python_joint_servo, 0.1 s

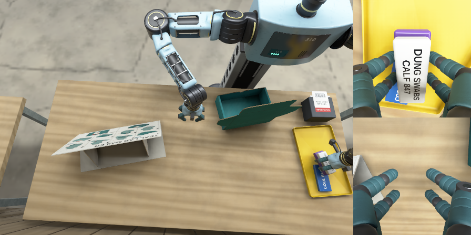R joints 109 98 -121 132 80 -82 -55, 327 -361 930, 0 0 -100, 0 100 0, 39, tips 19 -28 131, 19 28 131, -19 28 131, -19 -28 131. L joints 89 49 -118 88 91 -61 -31, 495 282 832, -1 0 -100, -34 94 0, 39, tips 19 28 130, 19 -28 131, -19 -28 131, -19 28 131. Torso joints 726. Base. Camera 655 -412 1857, -32 -1 -95, -5 100 0
right.servo_j([1.906, 1.707, -2.119, 2.298, 1.389, -1.438, -0.952])
right.gripper.move(0.039)
right.move_thumb(0.019, -0.028, 0.131)
right.move_index(0.019, 0.028, 0.131)
right.move_middle(-0.019, 0.028, 0.131)
right.move_ring(-0.019, -0.028, 0.131)
left.servo_j([1.562, 0.857, -2.067, 1.535, 1.588, -1.071, -0.545])
left.gripper.move(0.039)
left.move_thumb(0.019, 0.028, 0.130)
left.move_index(0.019, -0.028, 0.131)
left.move_middle(-0.019, -0.028, 0.131)
left.move_ring(-0.019, 0.028, 0.131)
torso.move(0.726)
base.move(0.000, 0.000, 0.000)

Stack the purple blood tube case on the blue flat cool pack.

right.servo_j([1.906, 1.708, -2.120, 2.298, 1.390, -1.438, -0.953])
left.servo_j([1.487, 0.687, -1.992, 1.203, 1.684, -1.103, -0.950])
left.gripper.move(0.025)
left.move_thumb(0.019, 0.016, 0.127)
left.move_index(0.019, -0.008, 0.125)
left.move_middle(-0.019, -0.008, 0.125)
left.move_ring(-0.019, 0.008, 0.125)
